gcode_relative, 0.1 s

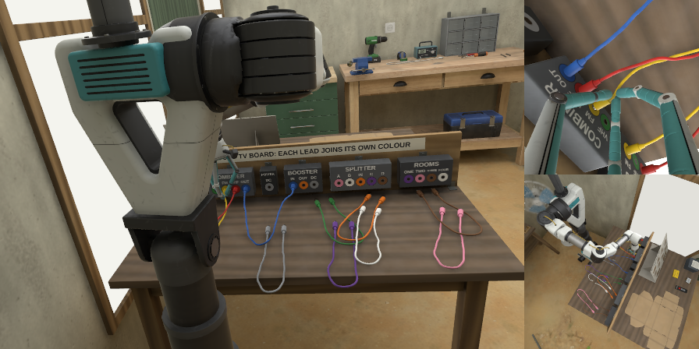R 562 155 63, 12 2 -99, -61 79 -6, 7, tips 0 -6 198, 10 9 199, -3 10 199. Base. Camera -497 -338 616, 87 29 -40, 27 -96 -11

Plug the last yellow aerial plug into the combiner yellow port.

G91 G1 X3.7 Y0.1 Z0.6 A0.0 B0.0 C0.0 S6.8
